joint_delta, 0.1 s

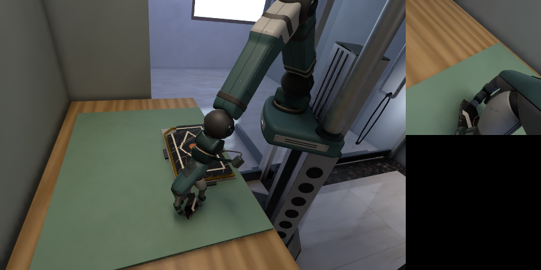R joints -60 37 107 5 19, 326 508 32, -20 4 -98, 71 70 -12, 22, tips 15 21 124, 16 71 125, 6 45 63. Torso joints 629. Base. Camera 261 866 515, 13 -82 -56, -97 -23 11

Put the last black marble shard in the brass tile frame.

R493505479529386485t501508499i501491498m500500500 B500500500
